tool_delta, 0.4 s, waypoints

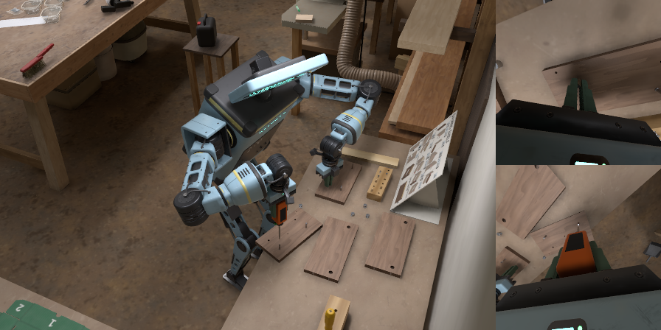R 45 1295 1160, 0 100 0, -82 0 -57, 42. L 269 1493 1484, 0 100 0, 82 0 58, 6. Base. Camera 2312, -3 68 73, 100 5 0

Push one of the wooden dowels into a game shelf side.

R500500499500500500490 L500500499500500500511 B500500500
